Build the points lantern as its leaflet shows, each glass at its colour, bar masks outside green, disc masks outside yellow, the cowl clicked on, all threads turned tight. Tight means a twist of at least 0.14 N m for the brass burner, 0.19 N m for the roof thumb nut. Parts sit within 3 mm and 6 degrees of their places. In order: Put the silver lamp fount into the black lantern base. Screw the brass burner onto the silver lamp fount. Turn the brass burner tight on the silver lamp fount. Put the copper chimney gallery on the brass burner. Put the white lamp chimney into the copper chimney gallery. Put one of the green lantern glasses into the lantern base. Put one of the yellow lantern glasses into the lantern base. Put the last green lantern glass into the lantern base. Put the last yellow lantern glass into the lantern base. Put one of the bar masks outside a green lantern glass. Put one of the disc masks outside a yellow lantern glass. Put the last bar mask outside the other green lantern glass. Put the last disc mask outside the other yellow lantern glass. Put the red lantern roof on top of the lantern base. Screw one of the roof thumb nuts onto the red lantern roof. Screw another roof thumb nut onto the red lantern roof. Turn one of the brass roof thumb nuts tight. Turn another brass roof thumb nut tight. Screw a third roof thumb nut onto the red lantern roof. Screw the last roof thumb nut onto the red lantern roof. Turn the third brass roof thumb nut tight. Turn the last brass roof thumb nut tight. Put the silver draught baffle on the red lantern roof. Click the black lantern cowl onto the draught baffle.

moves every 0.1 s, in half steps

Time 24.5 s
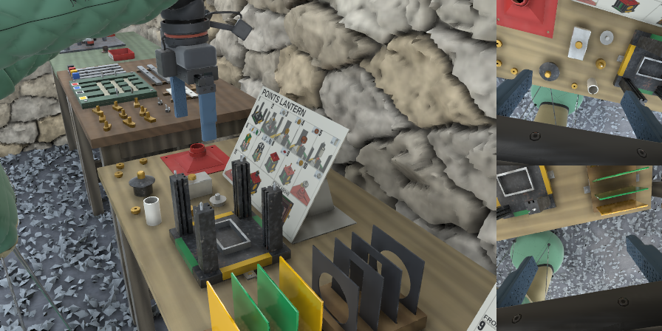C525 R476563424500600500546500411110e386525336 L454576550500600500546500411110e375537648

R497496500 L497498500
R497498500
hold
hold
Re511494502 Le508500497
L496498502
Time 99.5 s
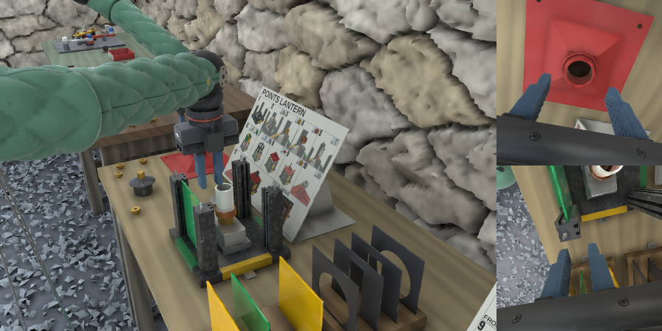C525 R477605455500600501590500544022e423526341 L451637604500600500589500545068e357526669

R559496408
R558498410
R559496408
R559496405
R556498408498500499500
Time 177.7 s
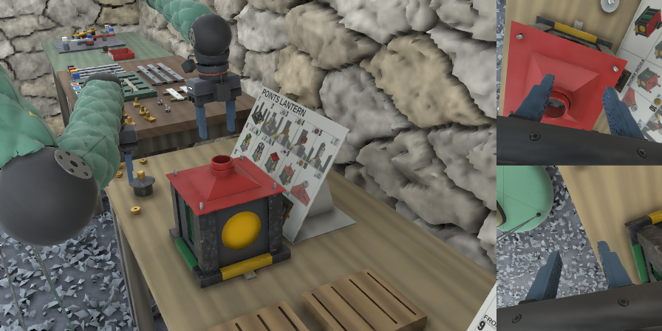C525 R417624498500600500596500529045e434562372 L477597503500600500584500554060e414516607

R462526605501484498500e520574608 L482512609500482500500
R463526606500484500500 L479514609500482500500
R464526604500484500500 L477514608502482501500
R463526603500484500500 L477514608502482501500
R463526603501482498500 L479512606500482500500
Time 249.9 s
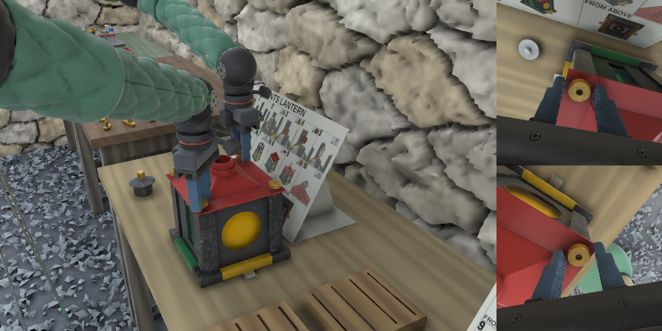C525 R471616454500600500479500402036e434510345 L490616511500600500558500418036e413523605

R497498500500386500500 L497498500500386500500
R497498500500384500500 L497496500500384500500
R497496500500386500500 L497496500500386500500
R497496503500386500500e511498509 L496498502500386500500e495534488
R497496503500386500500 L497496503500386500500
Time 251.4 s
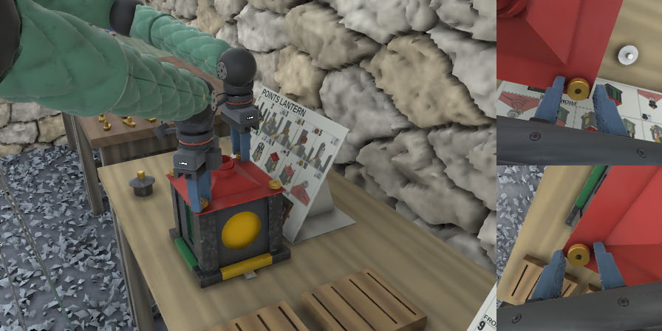C525 R471616455500600500524500597036e435508346 L490616511500600500445500583036e406544605

R497496500500386500500e511498509 L497498500500386500500
R496498502500386500500 L497498500500386500500
R499496502500390500500 L497498500500392500500
R497498500500422500500 L497496500500422500500
R497496500500456500500 L497496500500456500500
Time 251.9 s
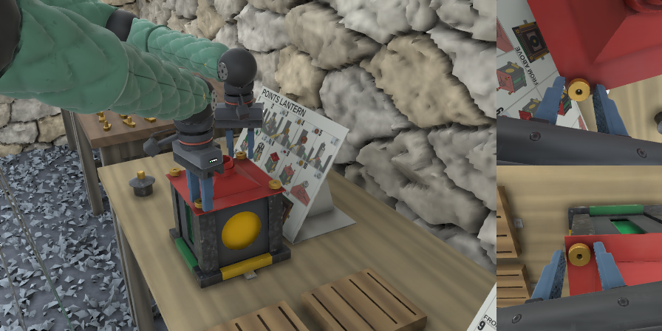C525 R471616455500600500436500576036e435507346 L490616511500600500400500505036e402553602

R496498502500480500500 L497496500500480500500
hold
hold
R497496500500500500464 L499496502501500498464
hold
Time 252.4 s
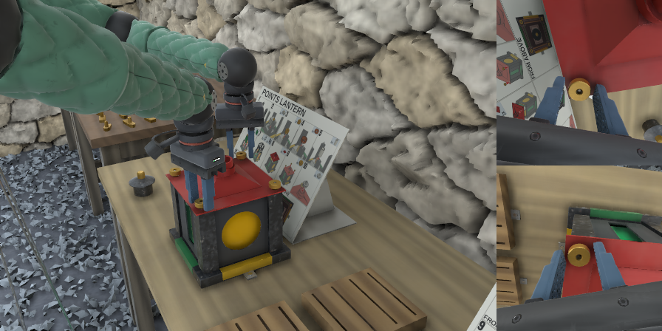C525 R471616455500600500429500570036e435507346 L490616511500600500400500495036e402554602

hold
hold
hold
hold
R497496500500508500500 L497498500500508500500
R497496500500546500500 L497498500500546500500
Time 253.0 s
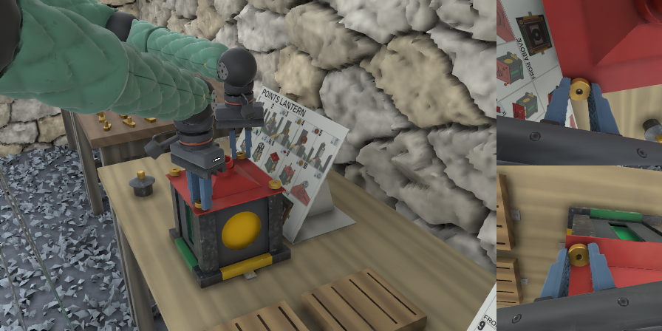C525 R471616455500600500430500572023e435507346 L490616511500600500400500497023e402553602

R497496500498588499500 L497498500500588500500
R497496500498608499500e508504507 L497498500500608500500
R497496500500610500500 L496498502500610500500
R497496500500614500500 L496496502500614500500
R497496500498614499500 L496496502500614500500
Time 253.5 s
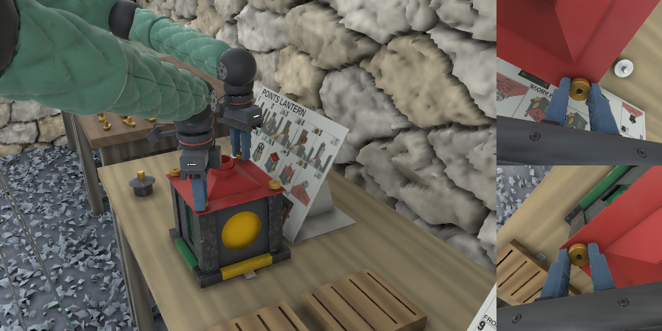C525 R471616455500600500505500600023e435508346 L490616511500600500430500571023e406544605

R497496500498612499500 L496496502500612500500
R497496500500614500500e508502507 L496496502500614500500
R497496500500614500500 L496496502500614500500
R497496500498614499500 L496496502500614500500
R497496500498612499500 L496496502500612500500
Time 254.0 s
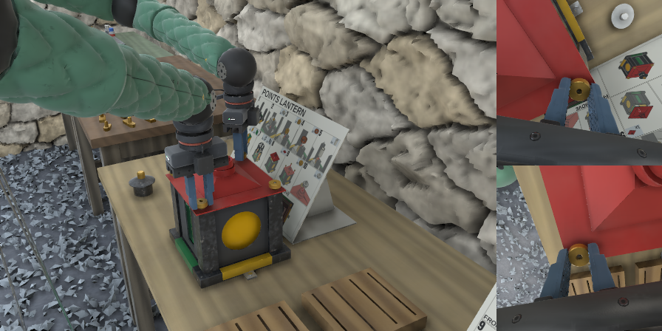C525 R471616454500600500593500537023e434508345 L490616511500600500536500593023e409536606

R497496500500612500500 L496496502500612500500
R497496500500616500500 L496496502500614500500
R497496500499612502500 L496496502500612500500
R497496500500614500500e508506509 L496496502500614500500
R497496500500614500500 L496496502500614500500
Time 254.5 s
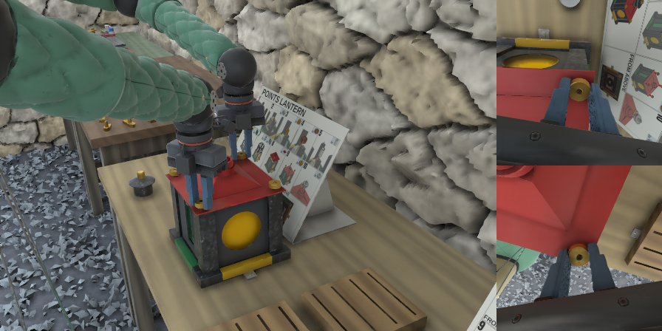C525 R471616454500600500579500439023e434510345 L490616510500600500599500517023e412529606

R497496500500614500500 L497496503500614500500
R497496500500612500500 L497496503500612500500
R497496500500610500500 L497496503500610500500
R497496500500610500500 L497496503500610500500
R497496500500614500500e506502505 L497496503500614500500
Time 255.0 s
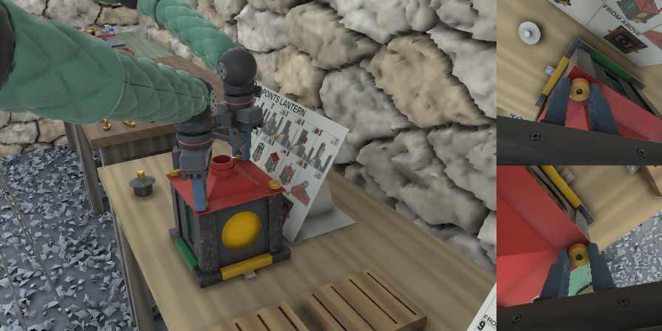C525 R471616455500600500489500401023e433511345 L490616510500600500565500424023e413523605

R497496500500616500500 L497496503500614500500
R497496500500614500500 L497496503500614500500
R497496500500614500500 L499496502500614500500
R497496500500614500500 L497496500500614500500
R497494500500606500500 L497496500498606499500
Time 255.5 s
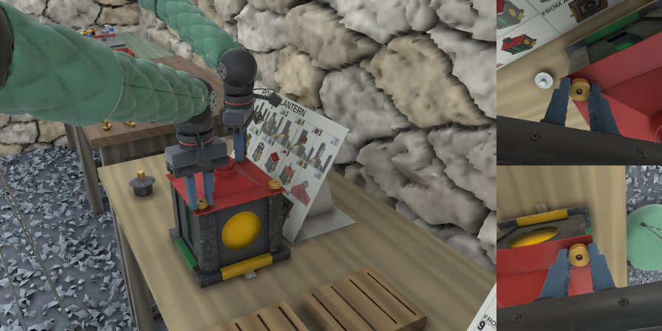C525 R471616455500600500408500461023e433512345 L490616511500600500467500406023e415519604

R497494500500578500500 L497496500498578499500
R497494500500546500500 L497496503500546500500
R497494500500520500500 L496496502500522500500
R497494500500506500500
hold
